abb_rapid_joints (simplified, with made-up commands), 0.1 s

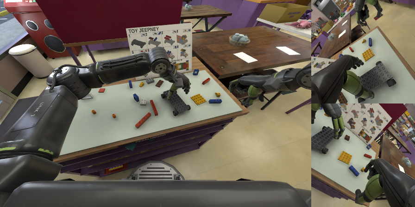R joints 97 92 -86 123 85 -65 18, 402 -362 123, -1 -1 -100, 96 27 -1, 37, tips 15 10 118, 15 80 114, 6 44 75, -10 40 66, -21 39 59. L joints 85 13 -81 95 75 -63 19, 449 -112 92, -1 0 -100, -43 90 0, 87, tips 15 3 125, 21 -98 126, 4 -101 125, -12 -99 122, -28 -100 105. Torso joints 269. Base. Head 0 52. Camera 96 -2 471, 61 0 -79, 0 -100 0
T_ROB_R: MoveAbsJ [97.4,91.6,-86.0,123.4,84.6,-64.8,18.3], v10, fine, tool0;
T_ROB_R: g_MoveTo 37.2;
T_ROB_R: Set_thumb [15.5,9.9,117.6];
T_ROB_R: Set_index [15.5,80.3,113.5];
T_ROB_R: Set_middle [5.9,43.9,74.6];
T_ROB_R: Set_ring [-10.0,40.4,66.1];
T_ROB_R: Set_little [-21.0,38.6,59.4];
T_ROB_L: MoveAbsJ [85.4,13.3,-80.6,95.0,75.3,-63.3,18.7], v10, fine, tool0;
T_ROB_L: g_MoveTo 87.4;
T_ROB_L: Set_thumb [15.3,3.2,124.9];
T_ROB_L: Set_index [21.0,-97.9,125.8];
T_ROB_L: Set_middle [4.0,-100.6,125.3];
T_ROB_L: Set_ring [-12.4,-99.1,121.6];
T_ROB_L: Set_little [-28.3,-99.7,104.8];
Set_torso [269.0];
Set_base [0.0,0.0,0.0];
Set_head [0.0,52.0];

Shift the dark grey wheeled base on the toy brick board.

T_ROB_R: MoveAbsJ [96.4,91.9,-86.6,123.6,83.7,-63.4,18.4], v50, fine, tool0;
T_ROB_R: g_MoveTo 24.4;
T_ROB_R: Set_thumb [16.5,20.9,106.6];
T_ROB_R: Set_index [16.5,70.3,107.5];
T_ROB_R: Set_middle [5.9,43.8,74.5];
T_ROB_R: Set_ring [-10.1,40.5,65.8];
T_ROB_R: Set_little [-21.6,38.4,59.9];
T_ROB_L: MoveAbsJ [84.1,13.4,-81.3,95.0,73.9,-62.3,18.7], v100, fine, tool0;
T_ROB_L: g_MoveTo 79.2;
T_ROB_L: Set_thumb [15.3,-4.8,125.9];
T_ROB_L: Set_index [21.0,-93.9,125.8];
T_ROB_L: Set_middle [4.0,-97.6,125.3];
T_ROB_L: Set_ring [-12.5,-98.6,121.6];
T_ROB_L: Set_little [-28.3,-99.3,105.4];
